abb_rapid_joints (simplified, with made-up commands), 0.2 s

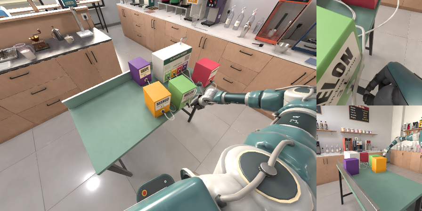R joints 72 83 -110 95 -118 33 -59, 462 -446 55, 32 52 -79, 22 -85 -48, 0, tips 14 42 123, 16 58 126, 6 45 63, -10 42 56, -22 42 51. Torso joints 837. Base. Camera 117 -38 691, 56 -24 -79, -40 -92 -1
MoveAbsJ [72.1,83.0,-110.3,95.4,-117.8,33.5,-59.3], v10, fine, tool0;
g_MoveTo 0.0;
Set_thumb [13.9,41.7,122.8];
Set_index [15.6,58.1,126.4];
Set_middle [6.5,44.5,63.5];
Set_ring [-10.0,42.3,56.0];
Set_little [-21.7,42.1,50.5];
Set_torso [836.7];
Set_base [0.0,0.0,0.0];

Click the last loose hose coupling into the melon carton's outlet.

MoveAbsJ [72.5,80.5,-109.7,92.7,-115.4,33.2,-61.7], v80, fine, tool0;
g_MoveTo 0.3;
Set_thumb [20.0,74.5,104.3];
Set_index [24.1,18.0,103.4];
Set_middle [6.4,44.4,63.2];
Set_ring [-10.1,42.5,55.9];
Set_little [-21.3,41.7,51.0];
Set_base [0.1,0.1,0.0];
